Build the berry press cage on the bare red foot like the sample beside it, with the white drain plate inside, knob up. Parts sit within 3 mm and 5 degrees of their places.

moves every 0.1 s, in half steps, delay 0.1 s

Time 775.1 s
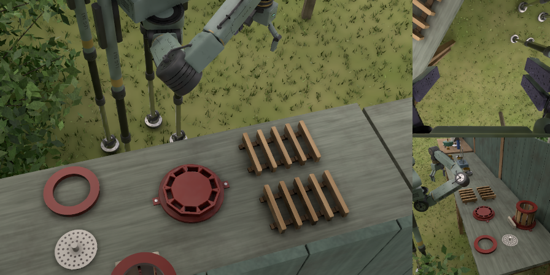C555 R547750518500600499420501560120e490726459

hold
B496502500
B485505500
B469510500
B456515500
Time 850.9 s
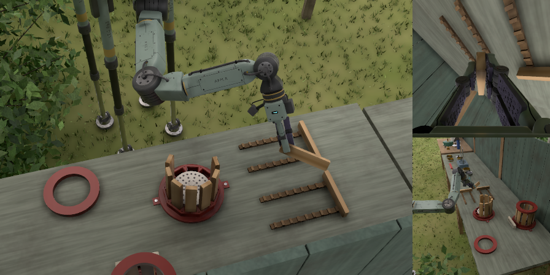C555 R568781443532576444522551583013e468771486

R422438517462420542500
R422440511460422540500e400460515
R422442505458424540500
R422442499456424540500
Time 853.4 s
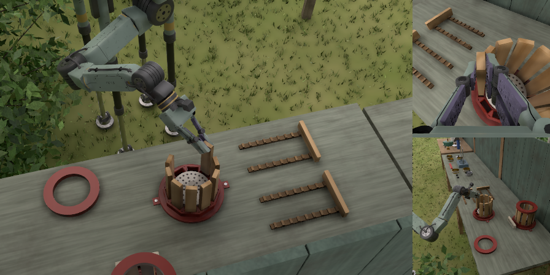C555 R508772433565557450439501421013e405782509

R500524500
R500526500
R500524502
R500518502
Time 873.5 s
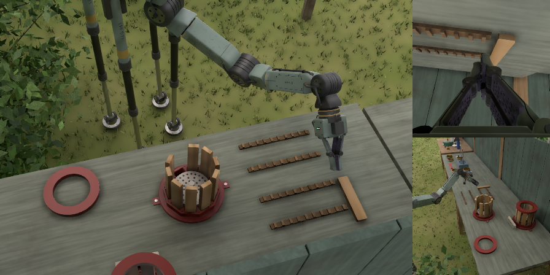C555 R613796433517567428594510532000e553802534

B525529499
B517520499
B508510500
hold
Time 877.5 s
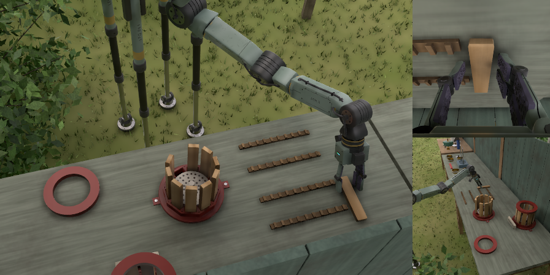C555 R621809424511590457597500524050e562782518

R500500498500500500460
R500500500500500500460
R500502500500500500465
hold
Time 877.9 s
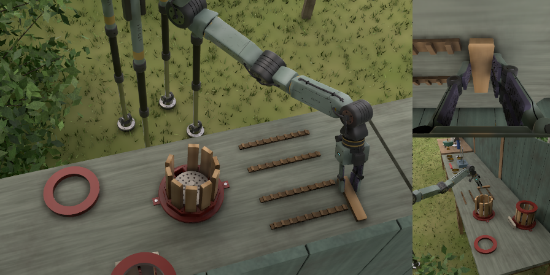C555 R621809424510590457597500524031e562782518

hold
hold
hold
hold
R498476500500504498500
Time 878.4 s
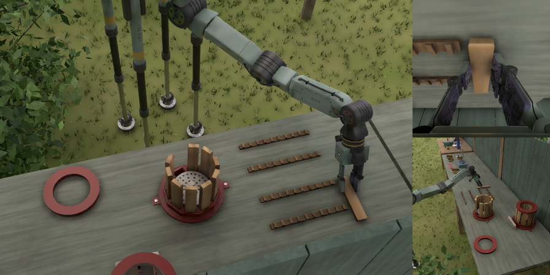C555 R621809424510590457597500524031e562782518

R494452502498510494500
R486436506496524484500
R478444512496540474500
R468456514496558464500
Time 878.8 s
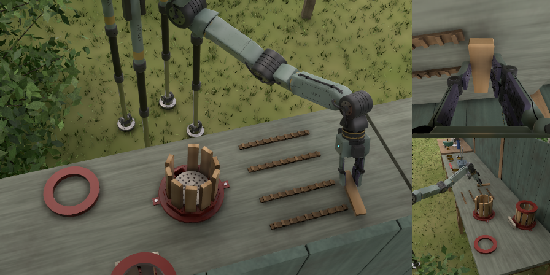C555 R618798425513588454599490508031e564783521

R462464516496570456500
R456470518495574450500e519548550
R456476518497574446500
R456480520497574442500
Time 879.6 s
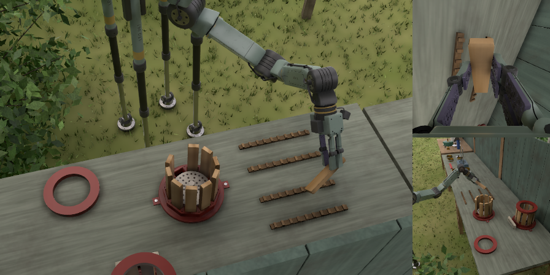C555 R602788433520573435535432435031e569800538

R456490518501564432500
R458490518501560430500
R458492520503558428500
R458492518503554428500e509514556
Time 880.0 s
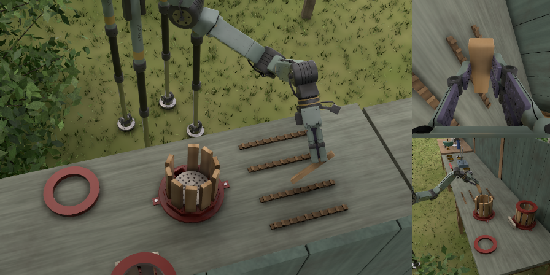C555 R592786437524561425461435435031e570807552

R456494518505552424500
R456496520505550422500
R460496518505544426500
R464496516505538432500
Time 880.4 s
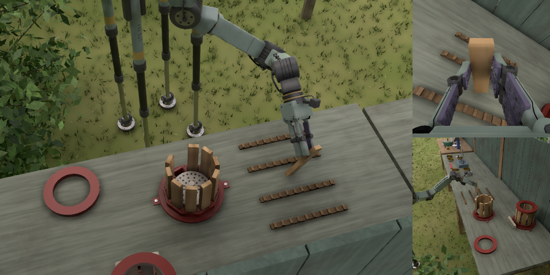C555 R583785441527550418415472455031e571810563

R470496514505530444500
R482498508504518466500
R492500504502510484500
R498500500500504494500
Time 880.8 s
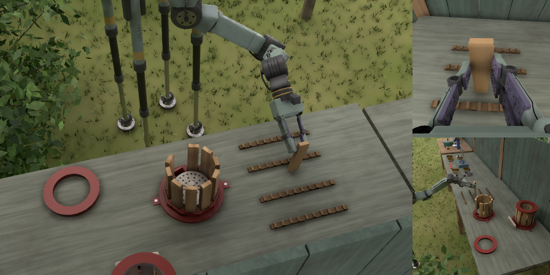C555 R579785443528544415405499469031e572810569

hold
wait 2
R502502500
R502506500
R500508500
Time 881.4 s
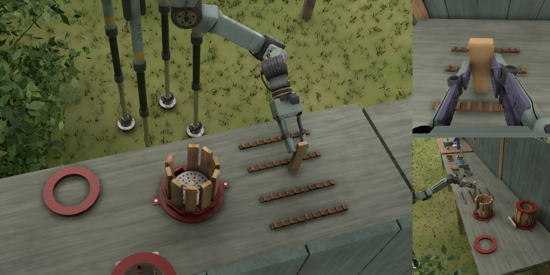C555 R579785443528544414405500469031e572810569

R500510500
R500510500
R500510500
R500506500
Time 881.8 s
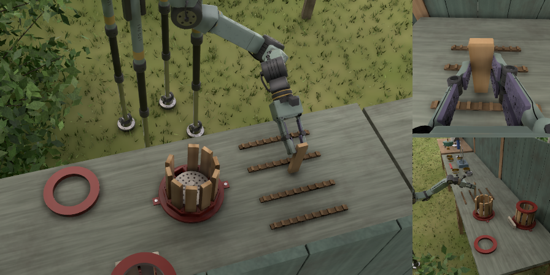C555 R579787443528544414405500469031e571811570

R500504500
hold
hold
R500502500500500500519
hold
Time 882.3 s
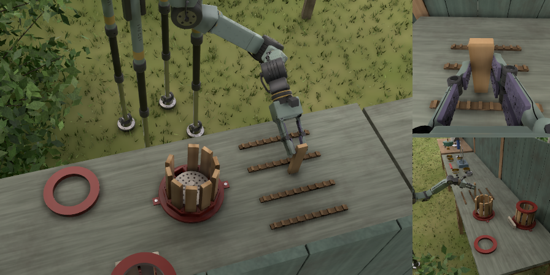C555 R579787443528544414405500469031e571812570

hold
hold
hold
hold
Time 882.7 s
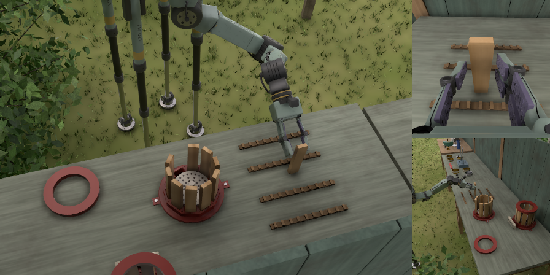C555 R579788443528544414405500469050e571812570

R500496500
R500486500
R500474500502498502500
R500462498506490506500
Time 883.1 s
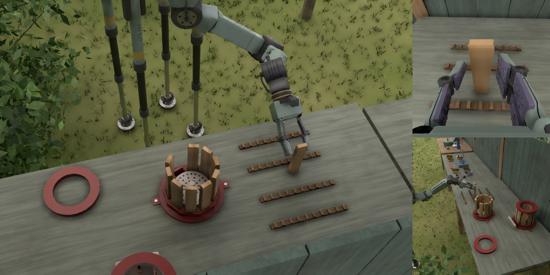C555 R579787443528544414405500469050e571811570

R500454496510478514500
R500454492518458524500
R502456490522442530500
R500460490524428532500
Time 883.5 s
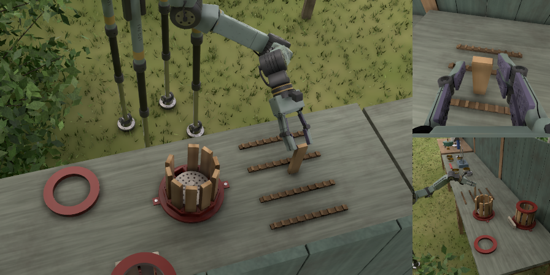C555 R579778443536553423411494454050e576800560

R500466490522418532500e487380374
R498472488522410526500e477356386
R498476490520410518482
R498478490516410510500e451332421
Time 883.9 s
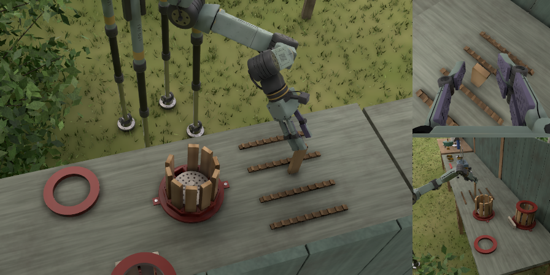C555 R579770440557575466459490409050e571769530

R496486490514416504500e437314439
R504480498510422498500e423338445
R500486496508436496500e417398443
R502490496504458496500e438442457
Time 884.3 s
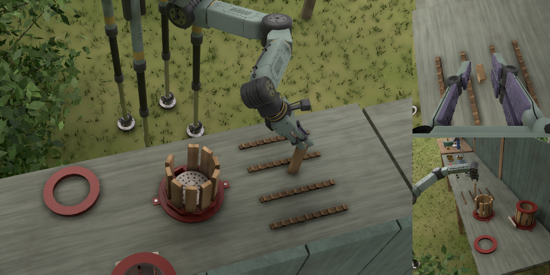C555 R578767438563577505510498401032e561742520

R500492496502480496500e464470476
R500496500500492498500
hold
hold
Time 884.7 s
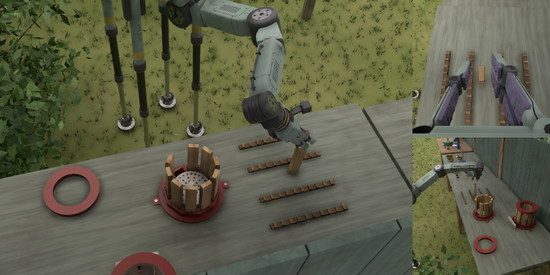C555 R579765438563575520531500405032e552734514

hold
R500506498
R500512498
R500524498500502502500
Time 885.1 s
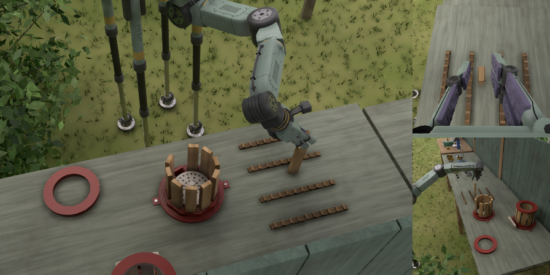C555 R579766438563575520531500405032e552734514

R502532500
R502542500
R500544500
R500538500
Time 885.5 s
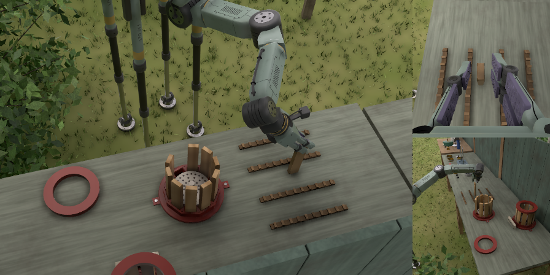C555 R579772438562576519530500405032e554737514

R500528500
R500514500
hold
hold
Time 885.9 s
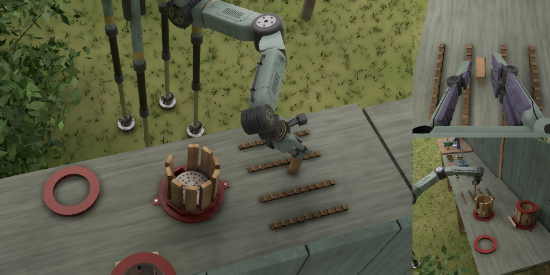C555 R579778438562576519530500405032e555740514

R500500500500500500468
hold
hold
hold
hold
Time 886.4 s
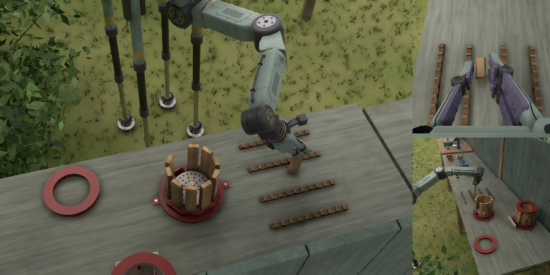C555 R579778438562576519530500405015e555740515

hold
hold
hold
hold
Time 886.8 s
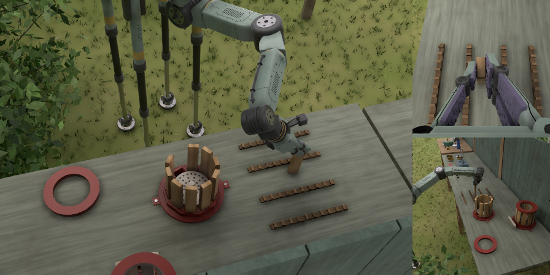C555 R579778438562576519530500405013e555740515

hold
R496490500498496500500
R490478500492492502500e494484500
R474466498478480504500
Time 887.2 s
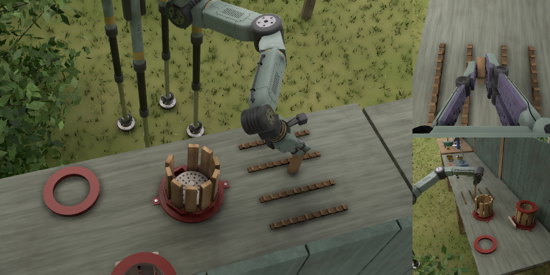C555 R578777438562576520532499405013e555740514

R460460498464464508500
R442456497452448515500e498484508
R432456497446436519500e496476508
R424452495444428521500e496474510
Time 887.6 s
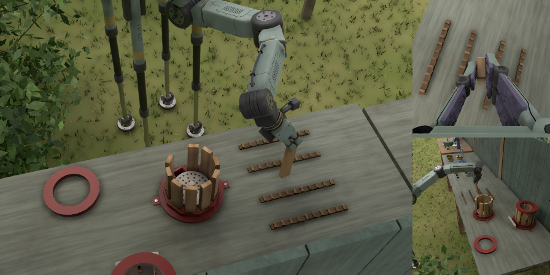C555 R569769437551585513558478422013e555737515

R426452497448424523500e496480508
R426450497452420527500e496484506
R426448497456420530500e496486502
R426448495462420532500e496490502
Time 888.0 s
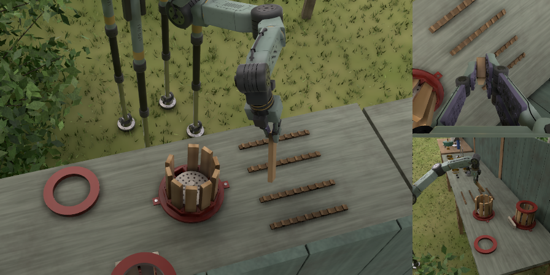C555 R553758436531595502592471475013e554732517

R424450495466418534500e496492502
R424450495472416536500e496494500
R424448495476414540500e498494502
R426450495480416542500e498492500
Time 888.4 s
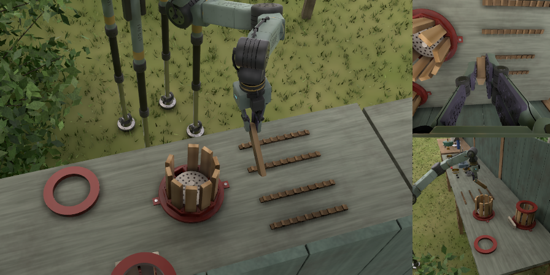C555 R535746435505599490590500544013e553730517

R426454497486418544500e500496504
R424454497492416546500e500496504
R424456495497416550500
R424462495503418552500
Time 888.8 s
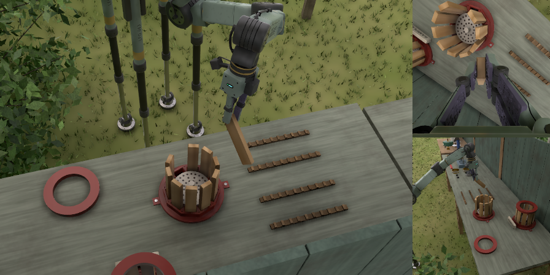C555 R519736434482596479545527585013e553729518

R426470497507422554500
R426478495513422556500e516514510
R428486495517426556500e520516514
R430498497521430556500
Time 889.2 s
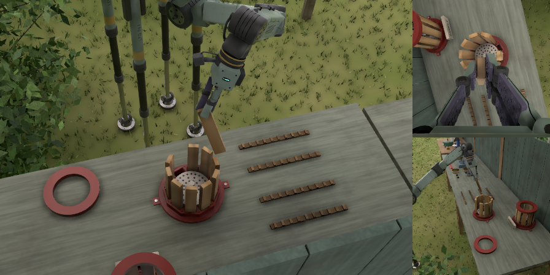C555 R504731433460587470482525595013e555731520

R436514497521440552500
R452538497518454542500
R468560498512470530500
R484584498506484516500e534556518
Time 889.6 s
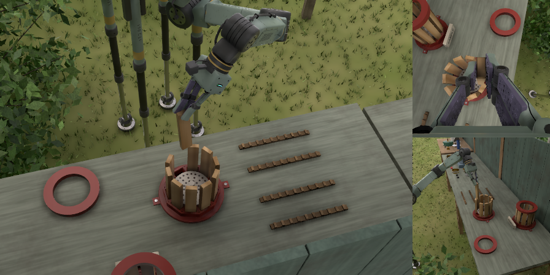C555 R493736433448578465448504585013e560737521

R496600498502494506500e530556516
R502606500e526560514
R502604502e522560512
R502588502e516548510
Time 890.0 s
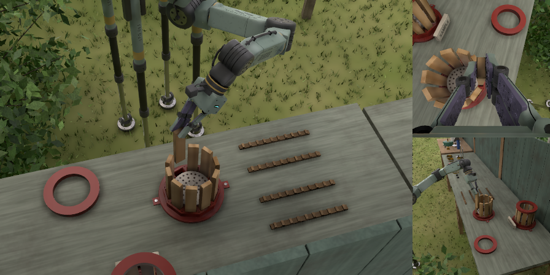C555 R492756433446576463444500583013e566749524

R500566500e510538506
R500536500e504520502
R500514500e502504502
hold
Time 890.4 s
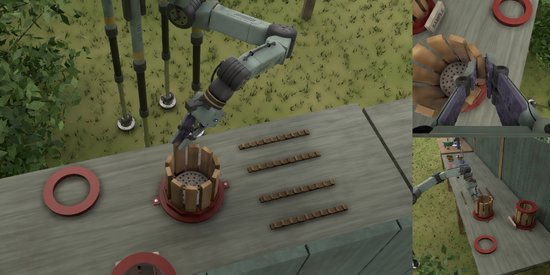C555 R492768433446576464444500583013e569758526

hold
R500506500502500500500
R500512500
R500518500
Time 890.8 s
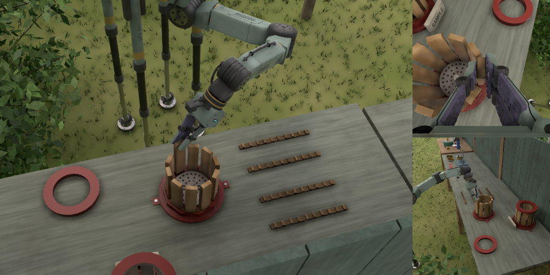C555 R492769433446576464444499583013e569758526

R500522500
R500524500
R500524500
R500520500
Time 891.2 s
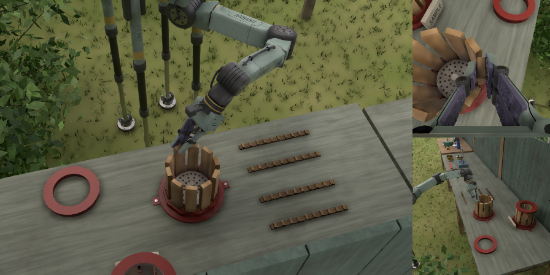C555 R492774433445576464444499583013e569761527

R500514500
hold
hold
R500502500500500500517
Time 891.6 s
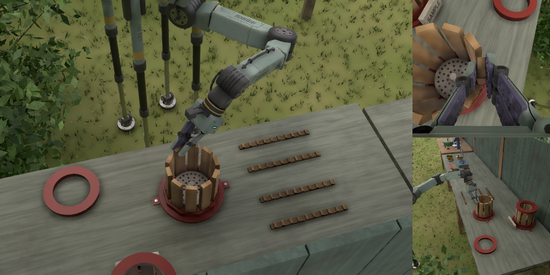C555 R492776433446576464444500583013e570762527

R500500500
R500496500
R500492500
R500480500
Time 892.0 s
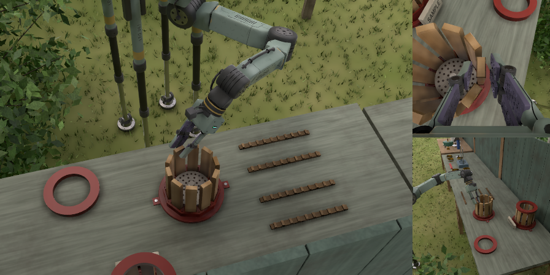C555 R492775433446576464444500583030e570762527

R498466500
R484458500502502498500
R466462500502506496500
R440474501502510494500e472464466
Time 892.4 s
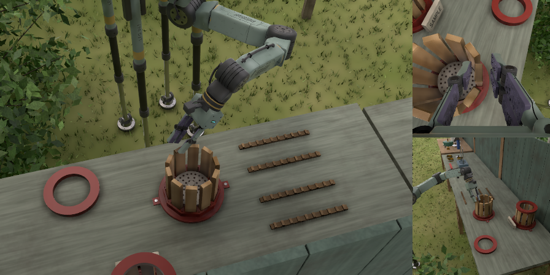C555 R489768433446577466446500584030e567757523

R418488501502514492500e462464456
R398506501502518490500e451470447
R386524501502520490500
R384538501502520490500
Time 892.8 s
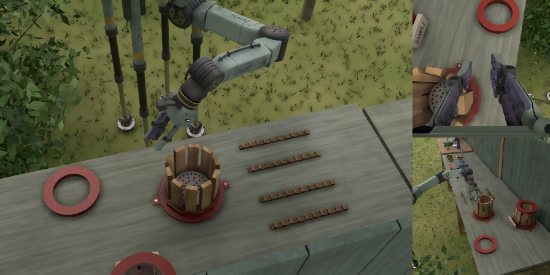C555 R469768433447581473456501590030e557751513

R384546503502520490518
R384554503502520490500
R386560503504520490500e423502443
R386564501504520492500
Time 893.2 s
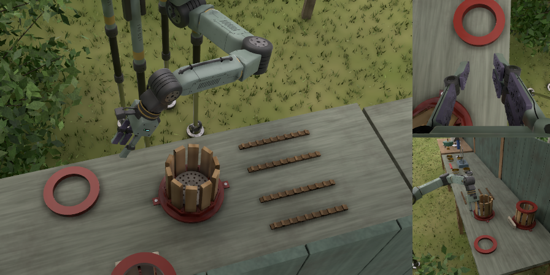C555 R445779433451585483470502595045e542752500

R382564501502522492500
R386564501502522492500
R390562503502520492500e404518457
R408558503502516494500e418516469
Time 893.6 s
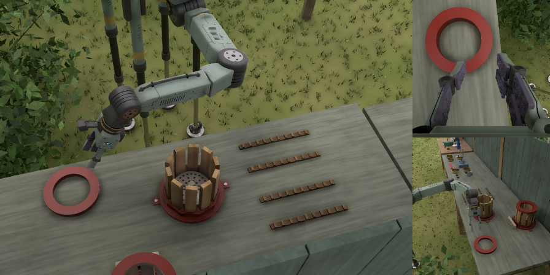C555 R421793434454589493486501599048e522755489

R430550501502512498500e436516479
R456540500502508500500e460522486
R480528500500504500500e484518494
R494516500e496508498
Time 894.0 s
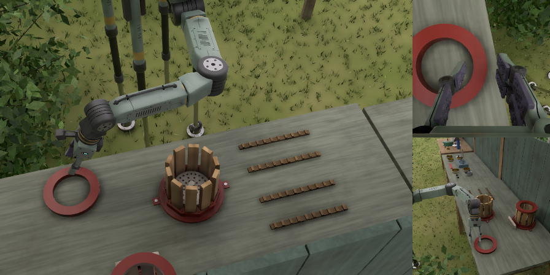C555 R410801434455589497492500600048e512759486

R498506500
hold
hold
R500508498
R500516498500500500492
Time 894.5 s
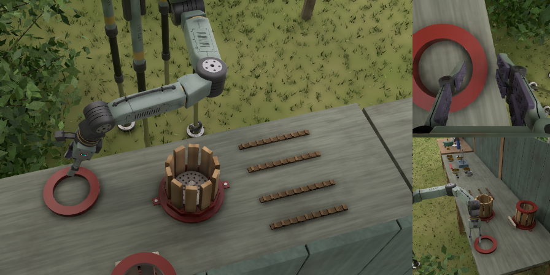C555 R410802434455589497492500600048e512759486

R500524498
R500526498
R500522500
R500516500
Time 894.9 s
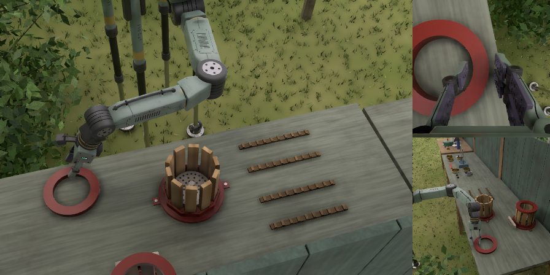C555 R410807434455589497492500600040e512762486

hold
hold
R500500500500500500460
hold
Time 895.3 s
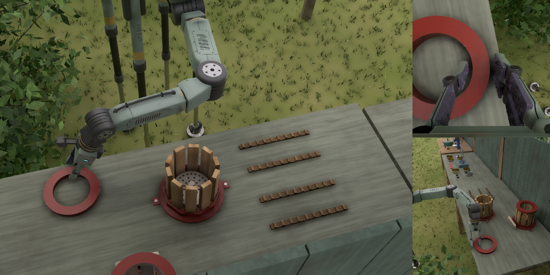C555 R410809434455589497492500600040e512763486

hold
hold
hold
hold
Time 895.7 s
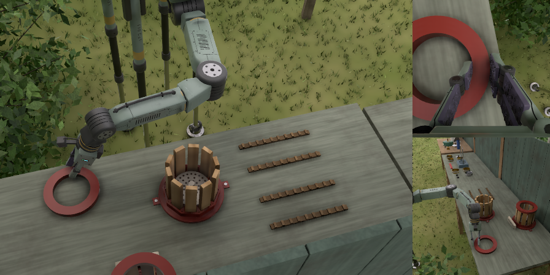C555 R410809434455589497492500600026e513763486

hold
hold
hold
hold
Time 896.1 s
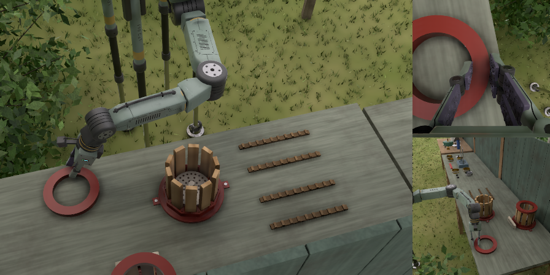C555 R410809434455589497492500600026e513763486

R498486500
R498468500
R500448500
R502434500e496460502
R506424500
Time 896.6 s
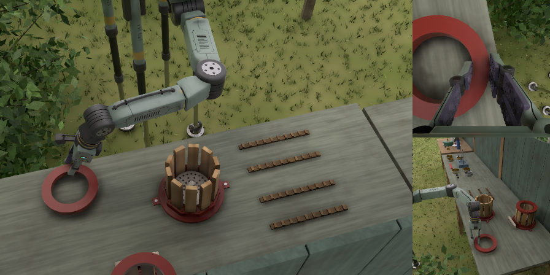C555 R410803434455589497492499600026e512760486

R516416500498498500500
R540414500498494500500
R566412499498490500500e542454518
R594412499500486500500e562452527
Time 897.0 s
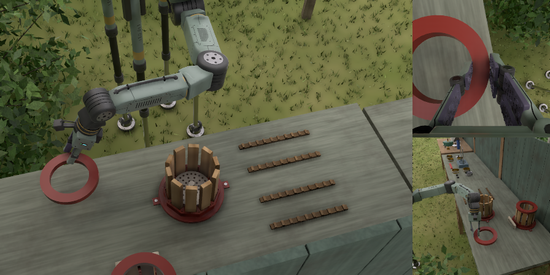C555 R415784434455589495490500599026e516749488

R614416499500484498500e574456535
R622424499500484498500e578466541
R622432499500484500500e574470543
R628444499500482500500e577478547
